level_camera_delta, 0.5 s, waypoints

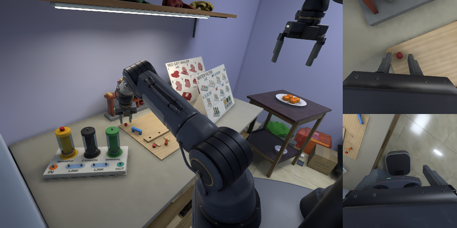R 444 117 642, 0 100 0, 99 0 -12, 110. L -214 559 847, -9 97 24, 94 0 34, 39. Base. Camera 603, 4 50 86, 100 -8 0

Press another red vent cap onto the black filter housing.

R500500500500500500500 L500518500500500499500 B500500500
